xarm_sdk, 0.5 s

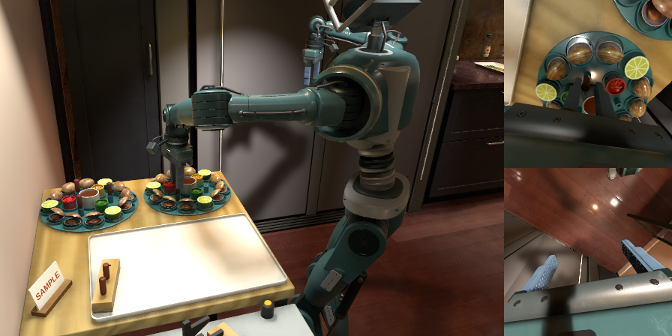R 324 -451 258, 0 0 -100, 0 100 0, 110. L 497 258 68, 1 2 -100, 86 -50 0, 23. Base. Camera -164 1240 671, 36 -83 -42, -91 -41 4
right.set_servo_cartesian([324.0, -450.7, 257.7, -180.0, 0.0, 180.0])
right.set_gripper_position(850)
left.set_servo_cartesian([497.4, 258.2, 68.0, -179.9, -1.1, 59.7])
left.set_gripper_position(178)
base.move(0.0, 0.0, 0.0)

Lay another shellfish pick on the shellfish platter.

right.set_servo_cartesian([323.7, -450.8, 257.8, -180.0, 0.0, 180.0])
left.set_servo_cartesian([483.9, 315.2, 135.6, -180.0, -1.2, 60.2])
left.set_gripper_position(209)
base.move(0.0, -0.1, 0.0)
